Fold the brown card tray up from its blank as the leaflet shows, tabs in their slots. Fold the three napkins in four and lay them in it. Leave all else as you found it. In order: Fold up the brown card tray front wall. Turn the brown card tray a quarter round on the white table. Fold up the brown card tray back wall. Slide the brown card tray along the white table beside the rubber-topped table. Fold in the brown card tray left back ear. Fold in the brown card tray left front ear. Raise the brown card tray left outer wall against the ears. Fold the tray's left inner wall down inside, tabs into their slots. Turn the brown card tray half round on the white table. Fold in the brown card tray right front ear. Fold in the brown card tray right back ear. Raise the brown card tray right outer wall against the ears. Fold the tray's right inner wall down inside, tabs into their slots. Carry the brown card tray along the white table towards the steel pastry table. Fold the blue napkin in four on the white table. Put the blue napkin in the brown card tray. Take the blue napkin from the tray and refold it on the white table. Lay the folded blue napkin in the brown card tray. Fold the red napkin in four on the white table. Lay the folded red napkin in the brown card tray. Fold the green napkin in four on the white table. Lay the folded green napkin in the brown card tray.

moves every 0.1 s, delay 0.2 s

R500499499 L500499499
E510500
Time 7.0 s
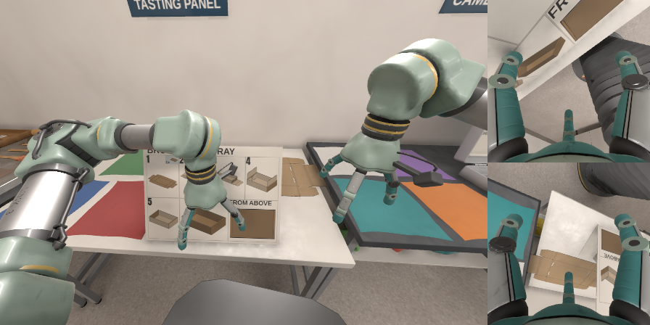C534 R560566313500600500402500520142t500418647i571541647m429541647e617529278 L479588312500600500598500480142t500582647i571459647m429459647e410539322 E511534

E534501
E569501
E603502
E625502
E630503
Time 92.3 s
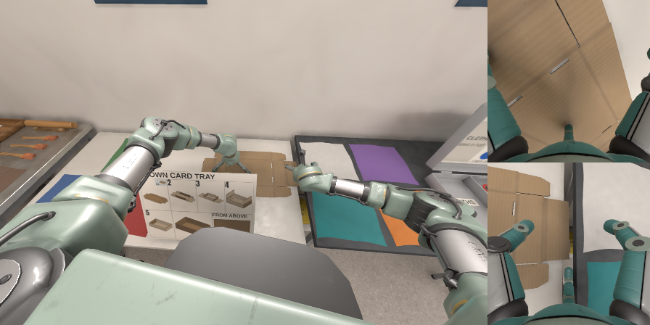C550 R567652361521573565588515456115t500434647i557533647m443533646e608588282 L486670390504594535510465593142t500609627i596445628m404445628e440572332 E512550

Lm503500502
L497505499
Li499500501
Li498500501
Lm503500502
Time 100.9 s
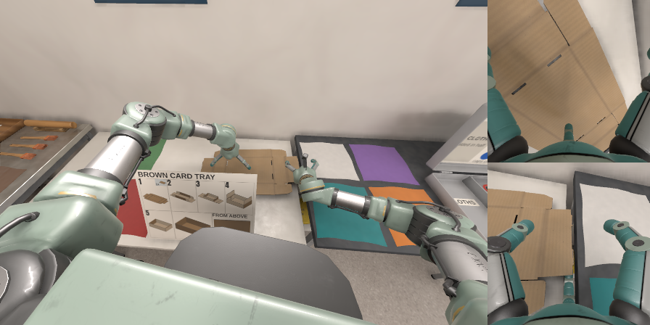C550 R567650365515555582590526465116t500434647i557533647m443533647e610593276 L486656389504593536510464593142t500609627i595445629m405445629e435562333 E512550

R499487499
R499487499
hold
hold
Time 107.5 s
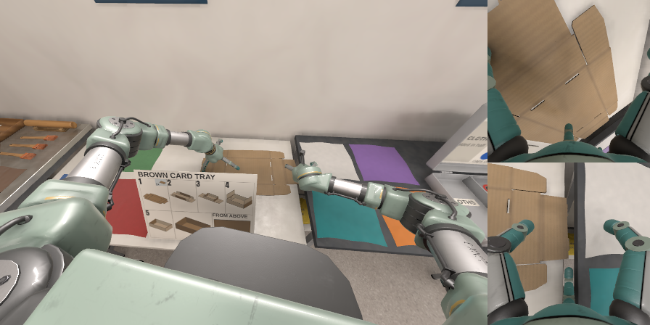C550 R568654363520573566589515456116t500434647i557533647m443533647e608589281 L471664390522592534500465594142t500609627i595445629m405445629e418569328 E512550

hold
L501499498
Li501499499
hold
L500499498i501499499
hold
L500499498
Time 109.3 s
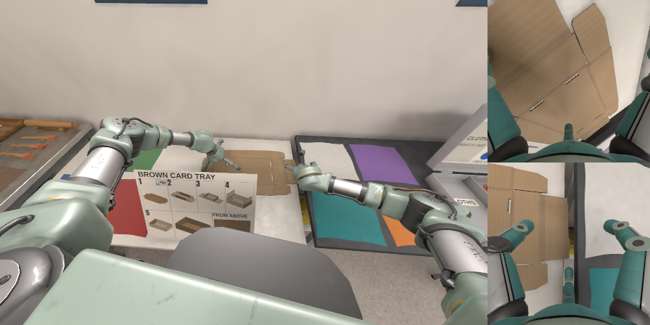C550 R568654363520573566589515456116t500434647i557533647m443533647e608589281 L472665390521592534500466594142t500609627i596445628m405445629e420569328 E512550

L501501499
Li498499501
Li497500502
hold
L501501498i496501502
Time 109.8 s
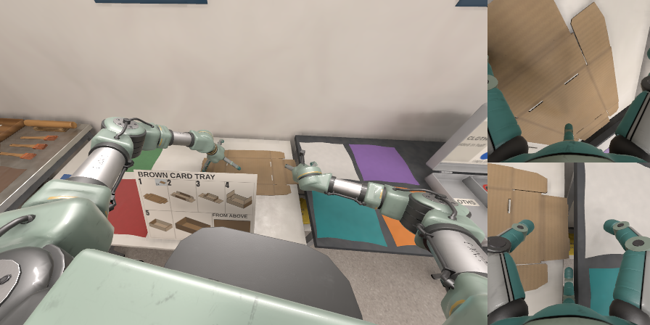C550 R568654363520573566589515456116t500434647i557533647m443533647e608589282 L472665390521592534500466594142t500609627i597444627m405445629e420569328 E512550

L502501499i496501503
L503501499
L504501499
L504501498i497500502
L505501498
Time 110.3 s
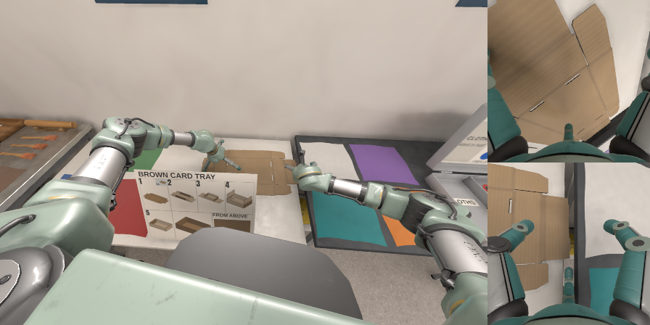C550 R568654363520572566589515456116t500434647i557533647m443533647e608589282 L473665390520592533501466594142t500609627i596445628m405445629e421569329 E512550

Li496500502
hold
hold
hold
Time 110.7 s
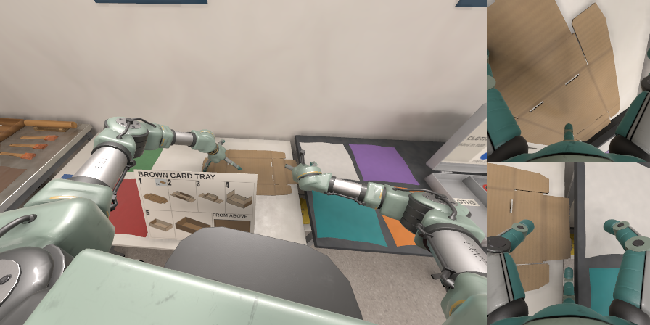C550 R568654363520573566589515456116t500434647i557533647m443533647e608589282 L473665390520592533501466594142t500609627i596445628m405445629e422570329 E512550

L502501499
L503502499i497499501
L503503500
L503504500
Li498499501
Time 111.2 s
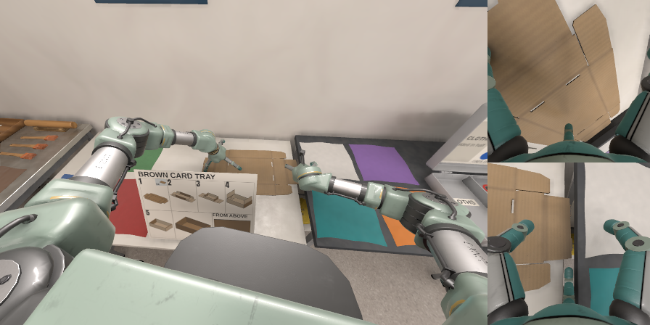C550 R568654363520572566589515456116t500434647i557533647m443533647e608589282 L474665390520592533501466594142t500609627i595445629m405445629e422569329 E512550

L502504499
L502504499
hold
L501505499
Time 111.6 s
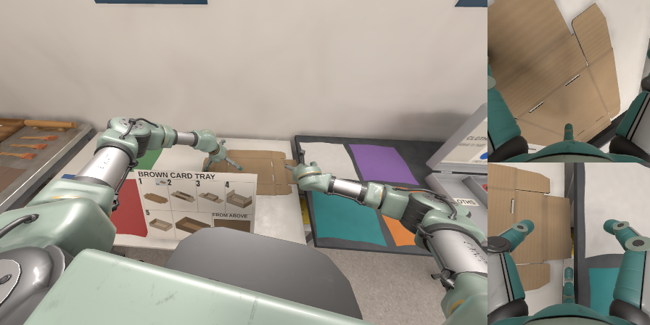C550 R568654363520572566589515456116t500434647i557533647m443533647e607589282 L474666391519593533501466594142t500609627i597444628m405445629e423570329 E512550

Li495500503
Li495501503
Li495501504
L501504498i495501504
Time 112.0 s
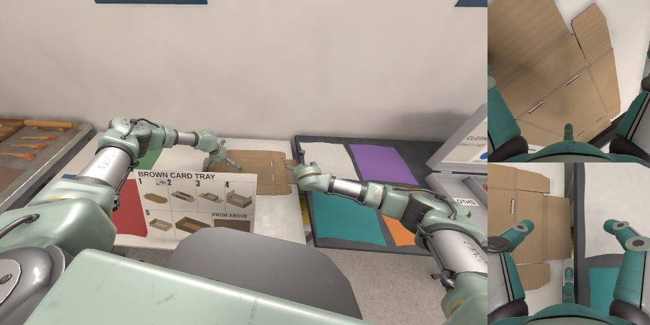C550 R568654363520572566589515456116t500434647i557533647m443533647e607589282 L474666391519593533501467594142t500609627i597444627m405445629e423570330 E512550

L501504498502500495500
Li494502504
hold
Li493502505
R500500499501500500500
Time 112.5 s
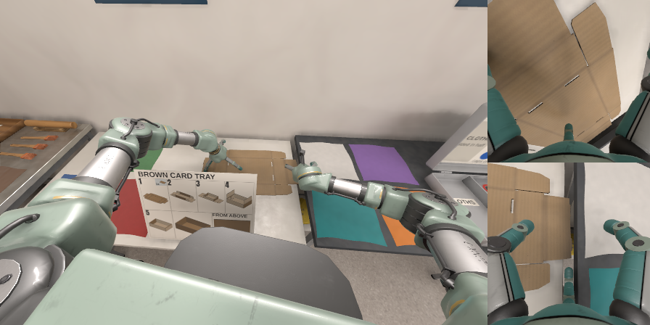C550 R568654363520573566589515456116t500434647i557533647m443533647e607589282 L474666391519593533501467594142t500609627i597444627m405445629e423570329 E512550

R501503500503500501500 L502505499
R501506499505499502500 L502506500
R502507499506499502500 Li493501504
R502506499506499502500
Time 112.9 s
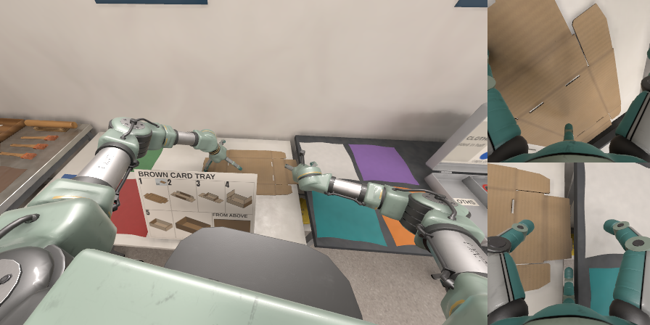C550 R568655363520572567589516456116t500434647i557533647m443533647e608589282 L474666391518593532501467594142t500609627i596445628m405445629e424570330 E512550

R502506500506499502500 Li493502505
R501506500
R501507501
R500507501 L502506499
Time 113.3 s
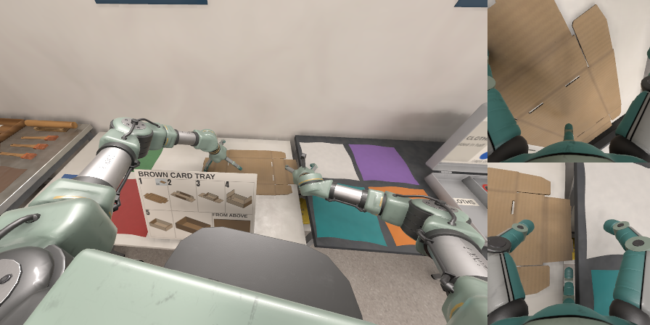C550 R568657363518568571589520458116t500434647i557533647m443533647e608592279 L474666391518593532501467594142t500609627i596444628m405445629e424570330 E512550

R500507501 Li493503505
R500506501
R500506501
R500506501
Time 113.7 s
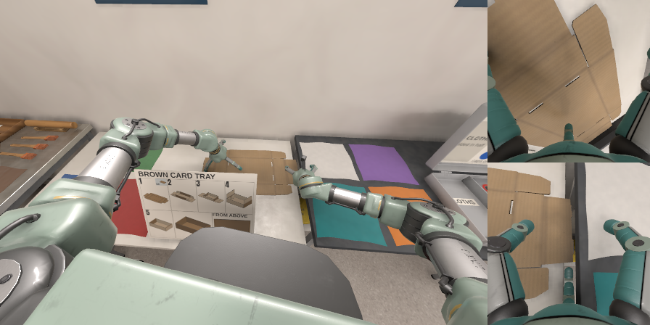C550 R569659364517566573589522459116t500434647i557533647m443533647e608594278 L474666391518593532501467594142t500609627i596444628m405445629e424571330 E512550

R500506501
L502506499i492503506
R500502500
hold
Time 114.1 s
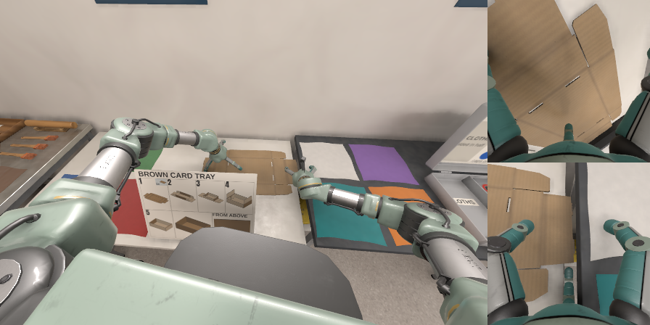C550 R569662364517566573589522459116t500434647i557533647m443533647e607595279 L474666391517593532501467595142t500609627i596444628m405445629e424571330 E512550

Li491504506
hold
R499499500
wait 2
R499499501
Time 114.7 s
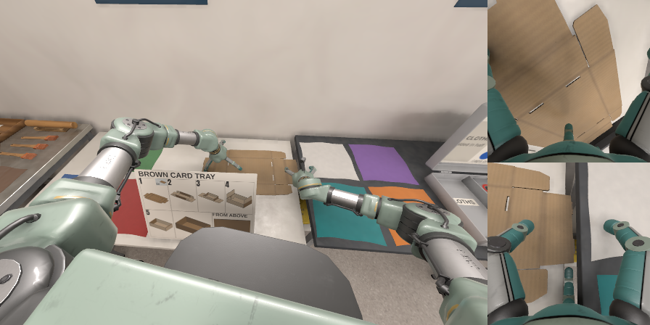C550 R569663365517566573589522459116t500434647i557533647m443533647e607595279 L474666391517593532501468595142t500609627i596445628m405445629e424571330 E512550

R499500501
hold
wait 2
R500499503
R500499506m499500500
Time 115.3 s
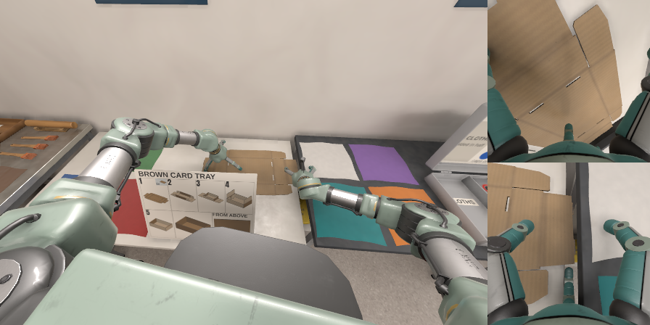C550 R569663365517566573589522459116t500434647i557533647m443533647e607595279 L474666391517593532501468595142t500609627i596445628m405445629e425571330 E512550

R501498509
R501499510501500501500m499499500
R501499510m500499500
R501499509
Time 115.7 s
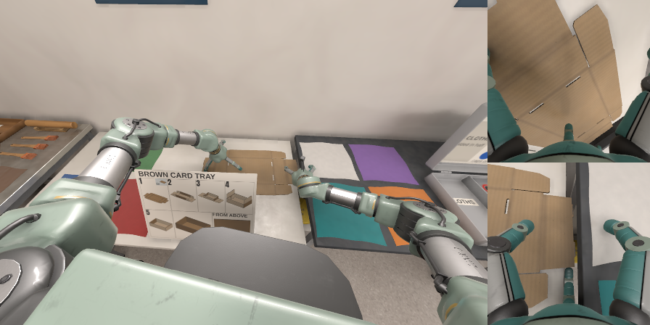C550 R569663367517566573589522459116t500434647i557533647m443533647e606595280 L474666391517593532501468595142t500609627i595445628m405445629e425571330 E512550

R500496506
R499495504 Li492503506
R499493502
R499493501
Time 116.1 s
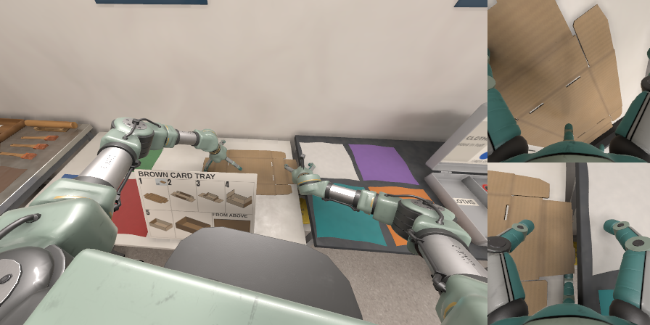C550 R569662370516566573588524460116t500434647i557533647m443533647e605594281 L474666391517593532501468595142t500609627i596445628m405445629e425571330 E512550

R499492498504499500500
R500491496508498501500
R500491494511498501500 Li491504507
R500490494512498501500m501500500
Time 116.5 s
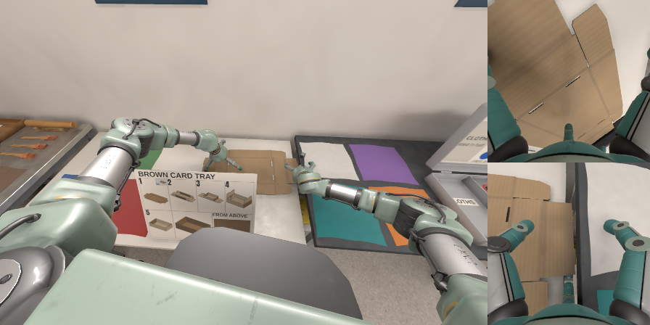C550 R569661370516566574588524460116t500434647i557533647m442533647e605593281 L474666391517593532501467595142t500609627i596444628m405445629e425571330 E512550

R499490494512499501500
R500491494512499501500 Li490504507
R499493496509499501500
hold
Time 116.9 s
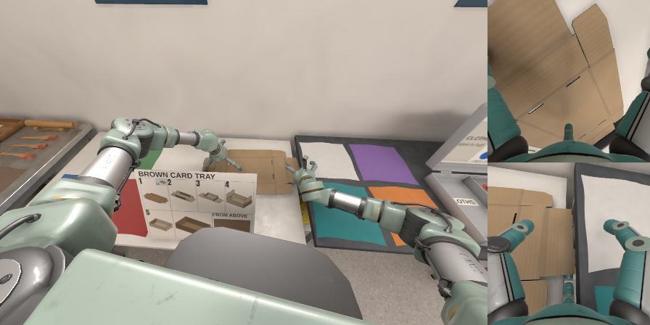C550 R569657368513554583589530466116t500434647i557533647m442533646e608596276 L474666391517593532501467595142t500609627i596445628m405445629e424571330 E512550

R499497499
Rm504498501 Li490504507
hold
Rm505497501
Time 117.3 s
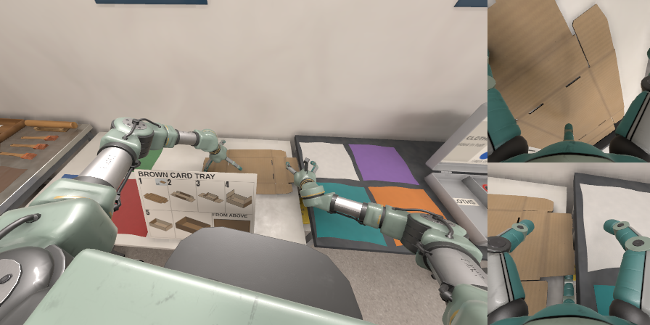C550 R569656367512549586589533469118t500434647i557533647m440535646e609598273 L474666391517593532501468595142t500609627i596445628m405445629e424571330 E512550

R500496498502500500500 L501506499
R500492496505500501500m505497501 L500506499
R500488494509499501500m506497501 L499506499
R499485493512499502500
R499484492513499502500m508496501
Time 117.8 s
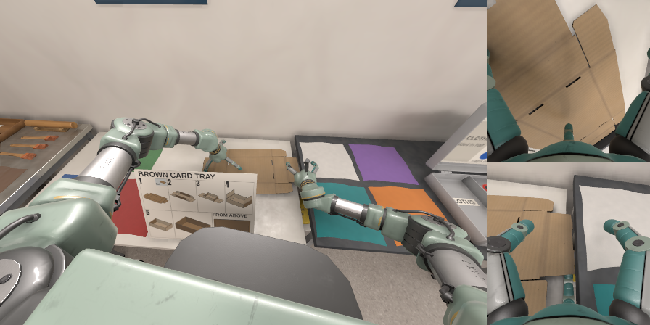C550 R569656367512547587589534469118t500434647i557533647m440534646e609599272 L474666391517593532501468595142t500609627i596445628m405445629e424570330 E512550

R499483492513499502500m511496501 Li491505507
R498482493510499501500m514494502
R498481496m518493503
R497479499m522491503
